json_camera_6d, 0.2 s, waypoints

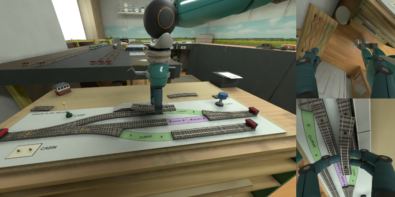R 28 30 354, 1 86 52, 2 -52 86, 20, tips 0 -21 130, 12 17 131, -12 17 131. L -388 36 -242, 0 87 50, 79 -31 53, 126, tips 0 75 145, 12 -74 147, -12 -74 147. Base. Head -43 30. Camera 254, 0 -87 -49
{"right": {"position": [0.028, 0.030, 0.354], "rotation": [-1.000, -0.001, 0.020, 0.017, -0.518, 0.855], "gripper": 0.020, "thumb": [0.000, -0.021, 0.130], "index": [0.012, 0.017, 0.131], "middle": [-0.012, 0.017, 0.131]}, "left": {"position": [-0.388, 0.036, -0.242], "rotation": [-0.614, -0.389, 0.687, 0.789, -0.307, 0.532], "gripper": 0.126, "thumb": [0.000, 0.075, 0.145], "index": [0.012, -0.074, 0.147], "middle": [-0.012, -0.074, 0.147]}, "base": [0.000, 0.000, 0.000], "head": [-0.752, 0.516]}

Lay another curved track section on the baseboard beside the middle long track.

{"right": {"position": [0.031, 0.050, 0.319], "rotation": [-1.000, -0.005, 0.028, 0.026, -0.511, 0.859], "gripper": 0.006, "thumb": [0.000, -0.011, 0.125], "index": [0.012, 0.009, 0.127], "middle": [-0.012, 0.008, 0.127]}, "left": {"position": [-0.388, 0.036, -0.242], "rotation": [-0.614, -0.390, 0.687, 0.789, -0.307, 0.532], "gripper": 0.126, "thumb": [0.000, 0.075, 0.145], "index": [0.012, -0.074, 0.147], "middle": [-0.012, -0.074, 0.147]}, "base": [0.000, 0.000, 0.000], "head": [-0.749, 0.515]}
